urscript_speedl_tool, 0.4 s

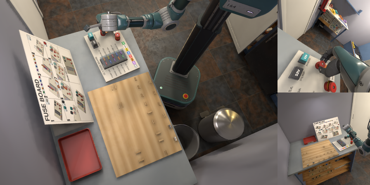R -113 987 675, -1 100 1, -33 -1 94, 20, tips 16 29 124, 24 64 125, 6 64 125, -10 42 56, -22 42 51. Base. Camera 1045, 8 95 31, 100 -8 0

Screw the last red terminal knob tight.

speedl(in_tool([-0.001, 0.001, -0.001, 0.00, -0.01, 0.09]), a=5)
rq_move(239)
set_thumb([-0.003, -0.027, 0.008])
set_index([0.003, 0.019, 0.005])
set_middle([0.000, 0.013, 0.004])
set_ring([0.000, 0.000, 0.000])
set_little([0.000, 0.000, 0.000])
set_base([0.000, 0.000, 0.000])
